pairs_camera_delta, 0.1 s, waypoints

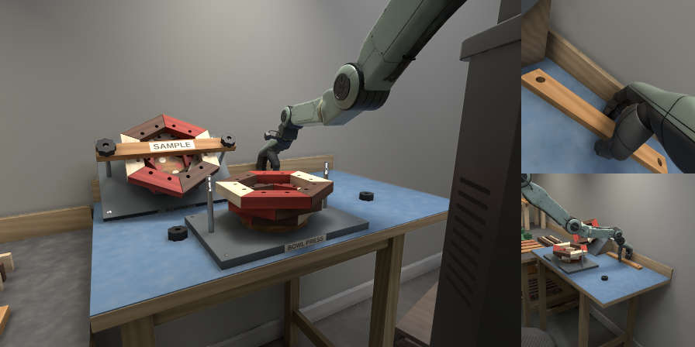R 33 18 1109, 0 98 21, -51 -18 84, 56, tips 19 19 148, 31 93 150, 8 93 150, -13 49 79. Base. Camera 281, -1 -98 -22

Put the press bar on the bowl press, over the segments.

position x=+0 y=+3 z=+1 rotation rx=-0.2 ry=+0.1 rz=-0.3 grip=+1 thumb thumb_x=+0 thumb_y=-1 thumb_z=+0 index index_x=+0 index_y=+1 index_z=+0 middle middle_x=+0 middle_y=+1 middle_z=+0 ring ring_x=+0 ring_y=+0 ring_z=+0 | base forward=+0 left=+0 turn_left=+0.0
